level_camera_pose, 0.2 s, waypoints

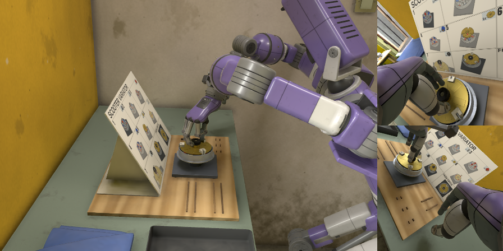R 124 508 1380, -1 100 0, -88 -1 -48, 14, tips 15 26 125, 15 67 125, 6 43 75, -10 40 66. L 36 543 1133, -1 100 0, 72 0 69, 38, tips 15 -20 124, 24 -73 126, 7 -73 125, -10 -41 65. Base. Camera 657, 1 40 92, 100 -2 0
R531627595499600500412499452014t500500500i500500500m500500500r500500500 L509636533499600500572500569038t500500500i500500500m500500500r500500500 B500500500

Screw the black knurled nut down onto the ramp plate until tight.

Ri500500501m500500499 L509636533500600500571500571038t500501500r500500499
